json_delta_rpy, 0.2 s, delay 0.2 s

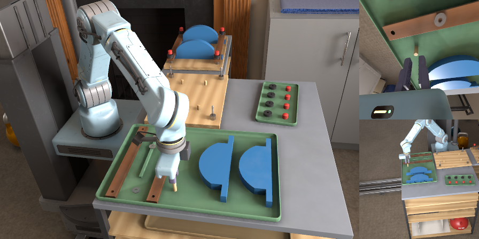R 459 -391 62, 0 0 -100, -1 100 0, 15. Base. Camera 638 -971 654, -21 79 -58, 98 21 -6

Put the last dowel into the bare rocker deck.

{"arm": {"position": {"x": -0.4, "y": 0.8, "z": -3.0}}}
